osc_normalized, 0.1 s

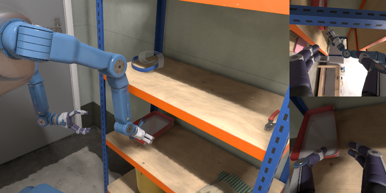R 594 -373 603, 76 -16 -63, -28 -95 -10, 53, tips 0 -36 145, 12 34 146, -12 34 146. L 449 -78 675, 38 -93 2, -1 2 100, 93, tips 0 55 146, 12 -55 147, -12 -55 147. Camera -402 -839 1404, 80 39 -45, 46 -89 4

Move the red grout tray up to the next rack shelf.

[0.005, -0.001, -0.005, 0.000, 0.000, 0.000, 0.27, 0.000, 0.025, 0.000, 0.000, -0.025, 0.000, 0.000, -0.025, 0.000, 0.000, 0.000, 0.000, 0.000, 0.000, 0.000, -0.48, 0.000, 0.000, 0.000, 0.000, 0.000, 0.000, 0.000, 0.000, 0.000]
